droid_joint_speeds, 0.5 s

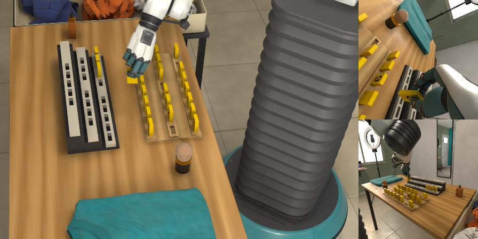R joints -24 51 110 29 -37 -13, 388 -447 151, 23 -36 -90, 86 50 1, 6, tips 15 36 124, 24 58 125, 6 57 125, -10 42 56, -22 42 51. Torso joints 448. Base. Camera 1541 267 1322, -64 -30 -71, -48 87 6

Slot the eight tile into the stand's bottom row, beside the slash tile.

[0.62, -0.56, -0.70, -1.15, -0.89, 1.45, 1.00, 0.000, 0.000, 0.000, 0.000, 0.000, 0.000, 0.000, 0.000, 0.000, 0.000, 0.000, 0.000, 0.000, 0.000, 0.000, 0.000, 0.000, 0.000, 0.000]
